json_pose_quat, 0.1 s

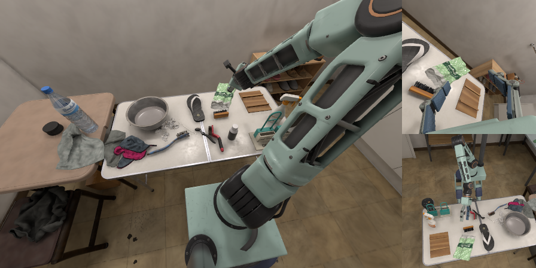R 614 -163 284, 80 -22 -56, 40 -50 76, 106. Base. Camera -10 124 725, 55 -9 -83, -16 -99 0
{"arm": {"position": [0.614, -0.163, 0.284], "rotation": [0.310, 0.793, 0.390, 0.350], "gripper": 0.106}, "base": [0.000, 0.000, 0.000]}

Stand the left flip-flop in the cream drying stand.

{"arm": {"position": [0.627, -0.137, 0.235], "rotation": [0.293, 0.849, 0.276, 0.342], "gripper": 0.116}}
